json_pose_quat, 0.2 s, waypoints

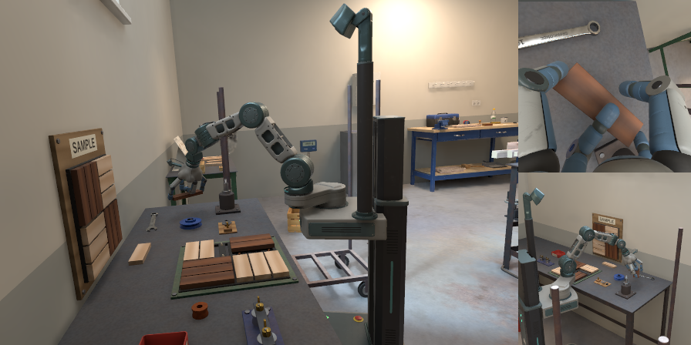R 691 -37 112, 38 -31 -87, -63 -78 0, 140, tips 0 -79 157, 41 0 158, 0 80 156, 13 0 136. Base. Camera 98 1352 467, 18 -97 -19, -98 -17 -6
{"arm": {"position": [0.691, -0.037, 0.112], "rotation": [0.087, 0.911, -0.323, 0.241], "gripper": 0.140, "thumb": [0.000, -0.079, 0.157], "index": [0.041, 0.000, 0.158], "middle": [0.000, 0.080, 0.156], "ring": [0.013, 0.000, 0.136]}, "base": [0.000, 0.000, 0.000]}

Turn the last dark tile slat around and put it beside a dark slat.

{"arm": {"position": [0.670, 0.026, 0.120], "rotation": [0.043, 0.952, -0.172, 0.249], "gripper": 0.125, "thumb": [0.000, -0.073, 0.158], "middle": [0.000, 0.071, 0.158]}, "base": [0.000, 0.000, -0.001]}
